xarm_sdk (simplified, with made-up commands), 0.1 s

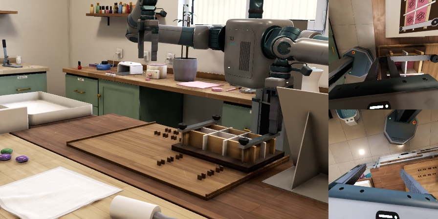R 468 -231 274, 0 0 -100, 0 100 0, 128. L 346 488 104, 0 0 -100, 90 43 0, 29. Base. Camera 1249 1432 425, -46 -87 -21, -89 46 3
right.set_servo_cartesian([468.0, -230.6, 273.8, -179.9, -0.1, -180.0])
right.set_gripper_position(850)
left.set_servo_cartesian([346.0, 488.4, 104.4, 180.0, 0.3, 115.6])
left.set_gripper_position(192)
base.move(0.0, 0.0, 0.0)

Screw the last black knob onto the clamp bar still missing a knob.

right.set_servo_cartesian([467.9, -231.0, 273.6, -180.0, -0.1, -180.0])
left.set_servo_cartesian([345.6, 487.6, 105.2, 180.0, 0.3, 77.9])
left.set_gripper_position(0)
base.move(0.0, -0.1, 0.0)
